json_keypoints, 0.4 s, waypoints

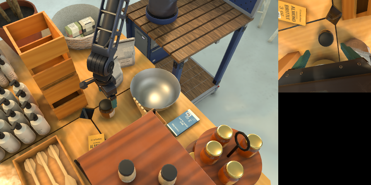R 753 288 897, 0 0 -100, 0 -100 0, 102. Camera 973 831 1758, -33 -46 -82, -81 59 0
{"arm": {"points": [753.8, 288.4, 1017.5, 753.4, 349.3, 897.5, 753.3, 227.5, 897.5]}}

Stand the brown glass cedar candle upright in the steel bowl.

{"arm": {"points": [767.9, 282.2, 997.0, 767.9, 347.2, 877.0, 767.9, 217.2, 877.0]}}
